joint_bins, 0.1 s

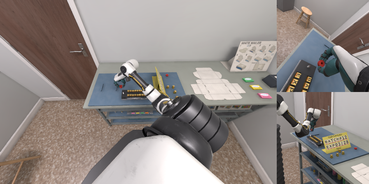R joints 18 29 99 51 -85 -33, 495 -314 970, 0 -1 -100, 74 67 -1, 20, tips 15 28 124, 24 63 126, 6 63 125, -10 42 56, -22 42 51. Torso joints 453. Base. Head -46 53. Camera 43 -58 1548, 42 -43 -80, -72 -70 0

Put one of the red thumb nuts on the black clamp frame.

133 128 122 139 114 103 14 128 128 128 128 128 128 128 128 128 128 128 128 128 128 128 128 128 128 128 128 128
